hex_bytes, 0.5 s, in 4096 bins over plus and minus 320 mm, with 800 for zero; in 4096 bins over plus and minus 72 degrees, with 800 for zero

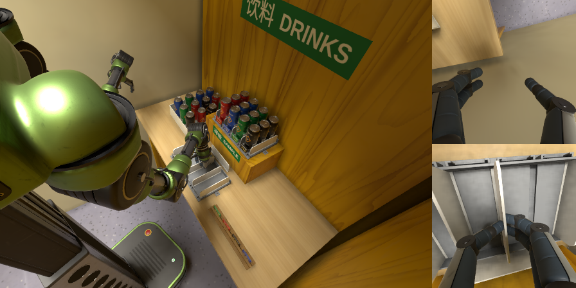R -24 949 649, -10 98 15, -52 -18 83, 0, tips 0 -7 144, 12 7 146, -12 7 146. L -505 799 1056, -1 97 26, -97 5 -24, 72, tips 0 45 146, 12 -44 146, -12 -44 147. Base. Camera 1010, 5 77 64, 100 -6 0

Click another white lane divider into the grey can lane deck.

8007F983585B807800FFF8008008008008008008008008008008008008008008006CA800800800800800800800800800800800800
